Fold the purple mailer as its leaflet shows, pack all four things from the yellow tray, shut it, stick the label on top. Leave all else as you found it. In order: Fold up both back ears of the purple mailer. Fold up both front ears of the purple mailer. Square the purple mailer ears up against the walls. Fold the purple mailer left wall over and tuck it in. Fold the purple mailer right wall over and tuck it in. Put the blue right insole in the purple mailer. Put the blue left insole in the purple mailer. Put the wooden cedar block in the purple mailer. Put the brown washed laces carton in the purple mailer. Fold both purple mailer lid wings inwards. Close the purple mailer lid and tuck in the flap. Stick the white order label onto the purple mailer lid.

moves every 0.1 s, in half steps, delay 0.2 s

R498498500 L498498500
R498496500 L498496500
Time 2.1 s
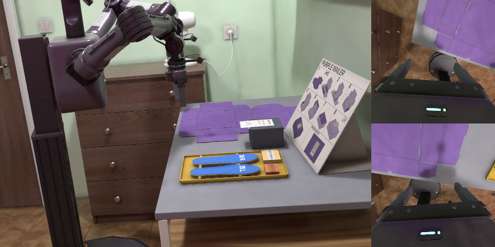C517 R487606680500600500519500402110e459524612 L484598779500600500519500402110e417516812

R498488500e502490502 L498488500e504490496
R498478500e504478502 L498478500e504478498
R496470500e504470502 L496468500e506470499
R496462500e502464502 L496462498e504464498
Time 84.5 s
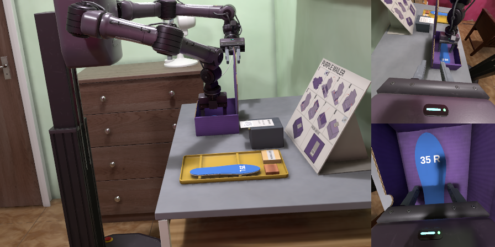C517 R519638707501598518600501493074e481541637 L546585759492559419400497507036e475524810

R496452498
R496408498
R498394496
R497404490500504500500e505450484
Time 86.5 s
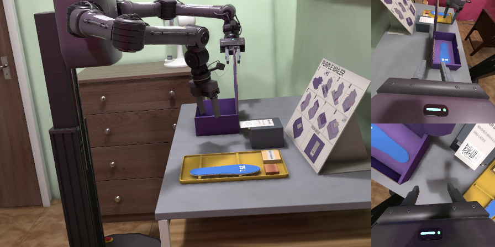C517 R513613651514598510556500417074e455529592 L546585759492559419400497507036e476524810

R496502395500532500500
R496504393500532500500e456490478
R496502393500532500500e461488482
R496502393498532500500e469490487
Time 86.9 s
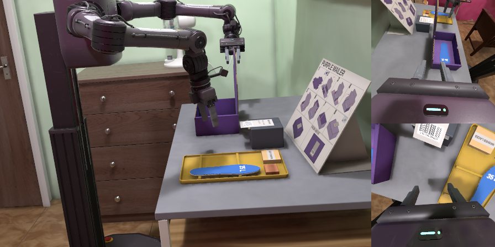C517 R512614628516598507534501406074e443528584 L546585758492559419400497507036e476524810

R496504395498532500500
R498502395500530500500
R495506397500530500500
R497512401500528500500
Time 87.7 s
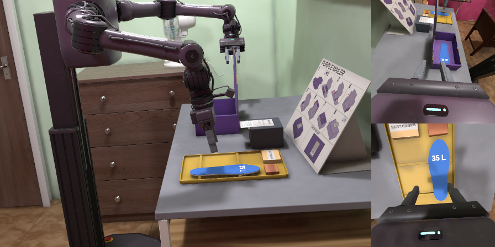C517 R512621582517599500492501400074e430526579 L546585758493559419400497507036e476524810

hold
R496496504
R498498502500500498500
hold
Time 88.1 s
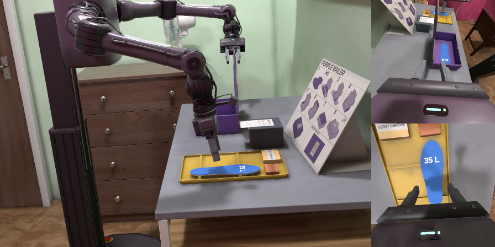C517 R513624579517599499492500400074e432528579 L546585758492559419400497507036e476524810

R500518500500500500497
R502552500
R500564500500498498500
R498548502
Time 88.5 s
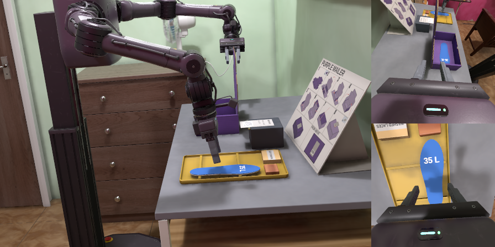C517 R514627579517598499492500400074e432528580 L546585758492559419400497507036e476524810

R498526502500500500472
R502508500e519500508
hold
R502502502
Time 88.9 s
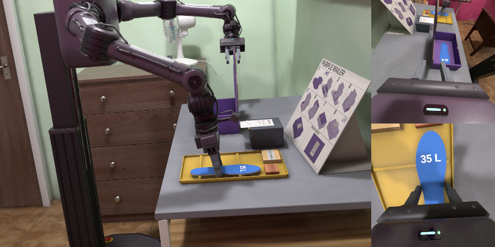C517 R514636578518598499492501400062e435532581 L546585758492559419400497507036e476524810

hold
hold
hold
hold
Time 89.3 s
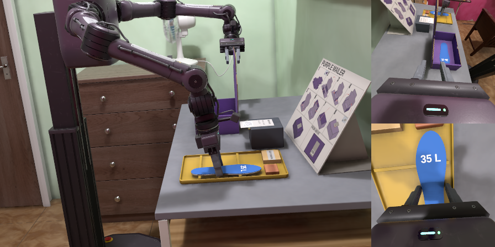C517 R515636579518598499492501400062e437532582 L546585758492559419400497507036e476524810

hold
hold
hold
hold
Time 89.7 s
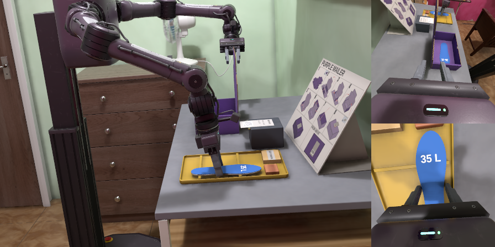C517 R515636579518598499492501400062e437532582 L546585758492559419400497507036e476524810

hold
hold
hold
hold
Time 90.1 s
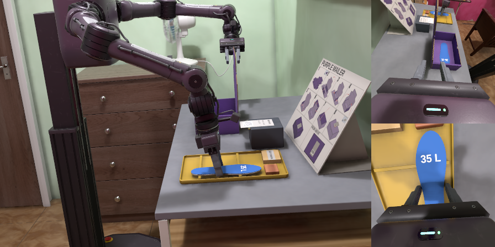C517 R515636579518598499492501400062e437532582 L546585758492559419400497507036e476524810

R498468502
R497434506500498500500
R494420524500488500500
R490424545500478500500
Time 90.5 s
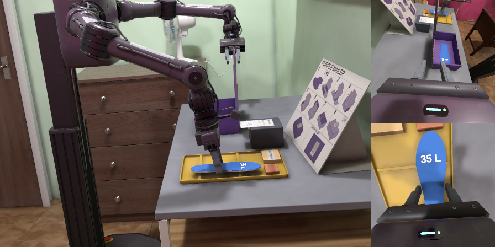C517 R515632579518598499493500400062e436531581 L546586758492559419400497507036e476524810

R490432563500470500500
R491442574500466500500
R490462585500466500500
R491478594500468500500
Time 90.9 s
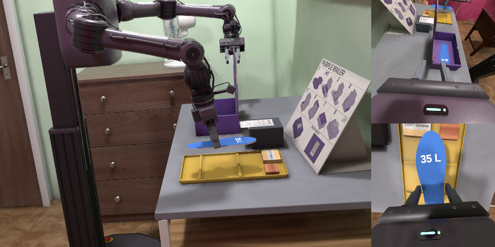C517 R513616590518598502511500401062e431526579 L546585758493559419400497507036e476524810

R493490600500466500500
R492494606500466500500e537498511
R490496608500468500500e545502516
R492494606500468500500e547506518
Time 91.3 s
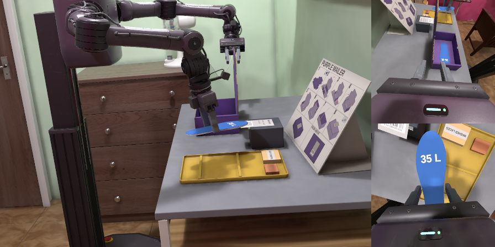C517 R512612611517598506537500407062e432526579 L546585758492559419400497507036e476524810

R490496606502466500500
R490498604502466500500
R492498604500468500500
R494496604500468500500
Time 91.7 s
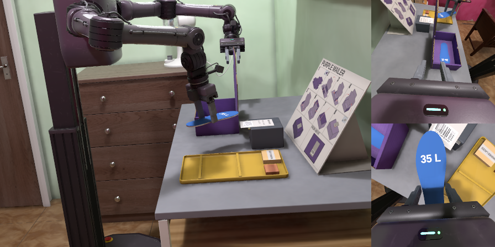C517 R510611634515598511559500419062e441526583 L546585758492559419400497507036e476524810

R498498604500466500500e570504547
R503500601500464500500
R509498597500466500500
R513500598502466500500
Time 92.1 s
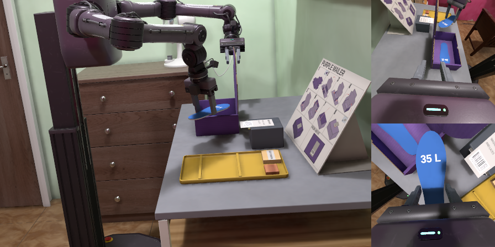C517 R510611658511598514578500437062e455528591 L546585758492559419400497507036e476524810

R515500598502464500500
R515500596500464498500
R517500594500466498500
R515500594500466500500e548494585
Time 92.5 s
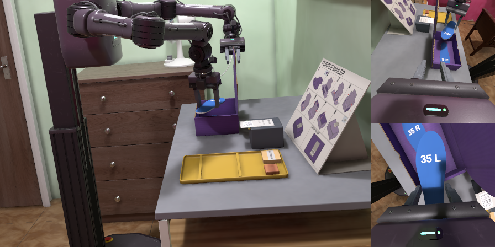C517 R513612680506598517592501461062e469530605 L546585759492559419400497507036e476524810

R515500596500464500500e544492592
R516500588500468498500e534496588
R507500553502480498500e519496554
Re506500519
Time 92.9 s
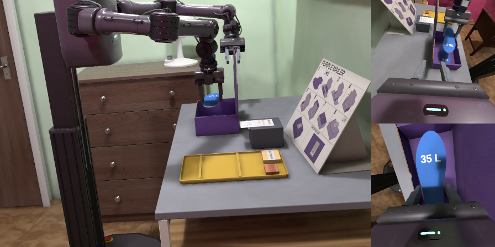C517 R517612702502598517599501488062e480529624 L546585759492559419400497507036e475524810

hold
R497498494
hold
hold
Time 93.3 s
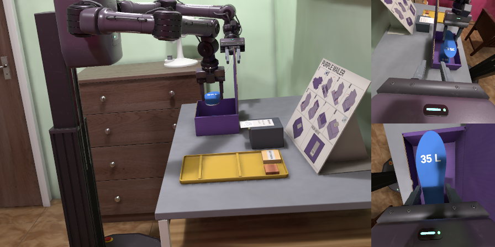C517 R518612706501598518600500493062e482529630 L546585759492559419400497507036e475524810

R500500502
hold
hold
hold
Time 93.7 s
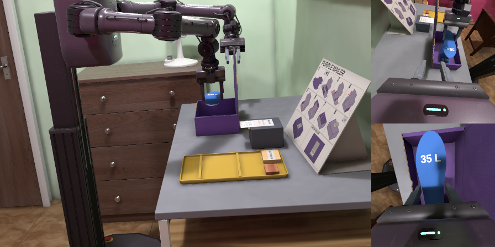C517 R519612706501598518600500493062e482529630 L546586759492559419400497507036e475524810

R496526498
R498556500
R498566500
R500562498
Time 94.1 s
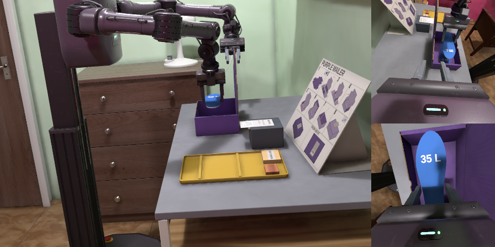C517 R518617706501598518600500493062e482530631 L546585759492559419400497507036e475524810

R498562498500500500500
R496560498
R496544498
R498526498500500498511
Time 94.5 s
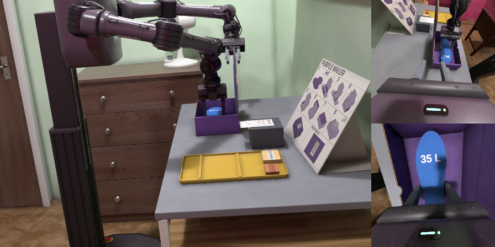C517 R519631706500598518600501493062e481537634 L546585759492559419400497507036e476524810

R498512498
R496504498
hold
R496500498
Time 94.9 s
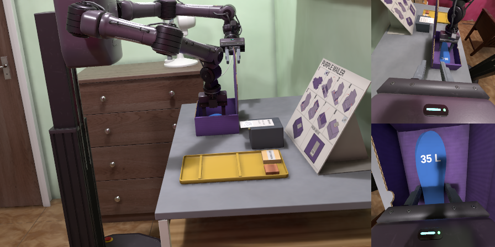C517 R519637706501598518600500493069e481541635 L546585759492559419400497507036e475524810

hold
hold
hold
hold
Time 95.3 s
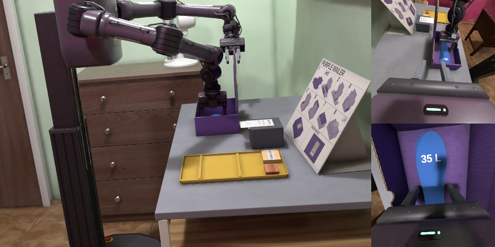C517 R519637706501598518600500493073e481541635 L546585759492559419400497507036e475524810

hold
hold
hold
hold
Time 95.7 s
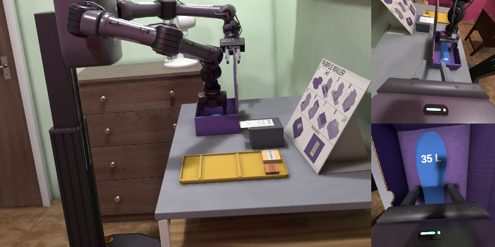C517 R519637706501598518600500493073e481541635 L546585759492559419400497507036e475524810

R496452496
R496408496
R499396494500502500500e509448487
R497408490500504500500e504452482
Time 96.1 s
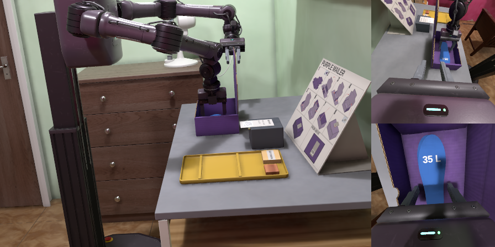C517 R519630706501598518600500493073e481539634 L546586759492559419400497507036e475524810

R495440467502516498500e490474457
R493474445504526496500
R492490429507532495500
R491494425507534493500
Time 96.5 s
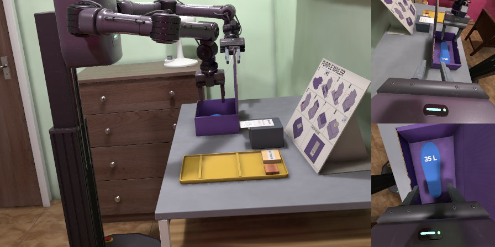C517 R518614701504598519599499485073e481530627 L546586759492558419400497507036e475524810

R491498427507534493500
R492498429507534495500
R492498429505534494500
R491498427505534492497
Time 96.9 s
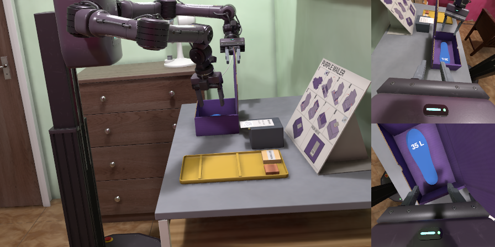C517 R517613685515597521591495459073e472532609 L546585758492559419400497507036e476524810

R491498427507534493500e445492443
R493498425507534495500e446492451
R497498423507534495500
R501498422507532495500
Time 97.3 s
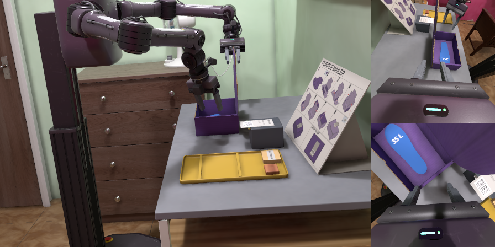C517 R515613669525595520577493437070e459532595 L546585759492559419400497507036e476524810

R514498417505530494500
R524500414505530494500
R534502411505528494500
R543502408505526494500
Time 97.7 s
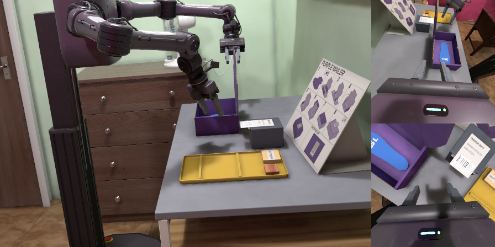C517 R518613651534593517559493419070e446531586 L546585758492559419400497507036e476524810

R547500406505526494500
R547500406505524494500e490494495
R545502406503524494500e496496498
R545500404503526494500e502496500
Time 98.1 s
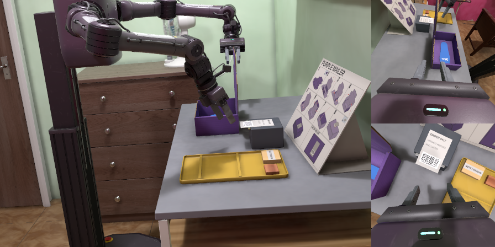C517 R528613630540591513540495409070e439530582 L546585758492559419400497507036e476524810

R545500406505526494500e506502503
R547500406505526494500e512504505
R543504408504526496500
R545500408505526494497
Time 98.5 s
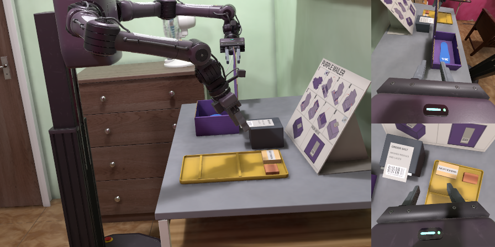C517 R539614609546589507522497402070e438529582 L546585758492559419400497507036e476524810

R543504408503524494500
R541510409503522494500
R534530419502514496500
R521548430500506498500
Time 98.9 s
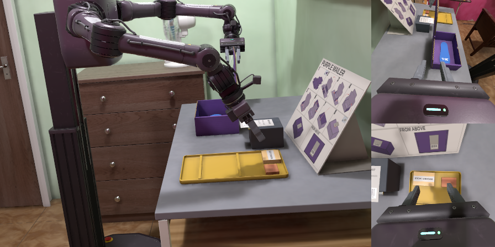C517 R549615587549587501503500400070e442531583 L546585758493559419400497507036e476524810

R508536459
hold
R496498504498500500500
R496496504
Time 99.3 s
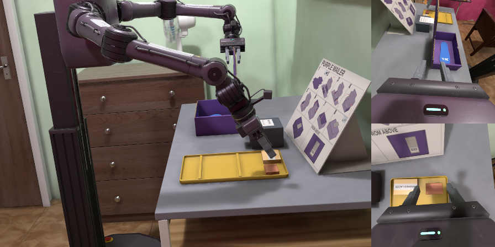C517 R554623575550586500498501400067e448535588 L546585758492559419400497507036e475524810

hold
hold
hold
hold
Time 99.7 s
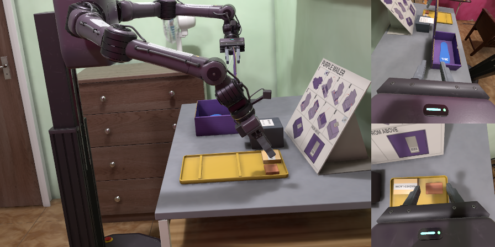C517 R553623575550586499498500400067e448535588 L546585758493559419400497507036e475524810

hold
hold
hold
R498498504
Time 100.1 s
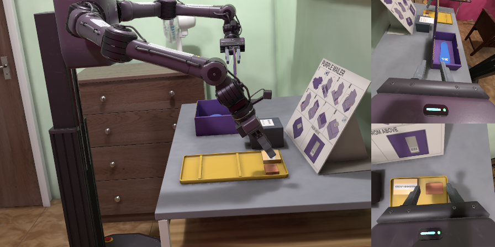C517 R553623575550586499498500400067e448535588 L546585758492559419400497507036e475524810

hold
R498498504
hold
hold
